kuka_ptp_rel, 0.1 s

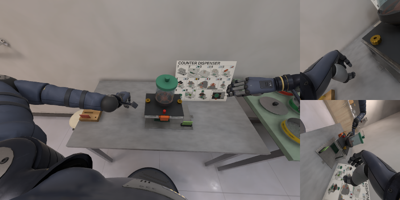R joints 67 55 -58 71 127 -80 -106, 590 -281 267, 36 34 -87, -35 91 21, 44, tips 15 17 124, 21 76 126, 3 76 126, -13 77 122, -27 79 110. L joints 84 68 -115 131 16 -66 98, 468 268 134, 16 1 -99, -97 -16 -16, 9, tips 15 -30 125, 15 -64 125, 7 -44 74, -10 -40 66, -22 -39 60. Torso joints 692. Base. Head 17 50. Camera 123 22 658, 61 19 -77, 29 -96 0

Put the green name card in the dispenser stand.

R: PTP_REL {A1 0.00, A2 0.03, A3 0.00, A4 0.08, A5 0.00, A6 0.03, A7 0.04}
R: GRIP(44.3)
L: PTP_REL {A1 -1.46, A2 1.41, A3 0.16, A4 -3.89, A5 -3.08, A6 5.73, A7 0.35}
L: GRIP(9.0)
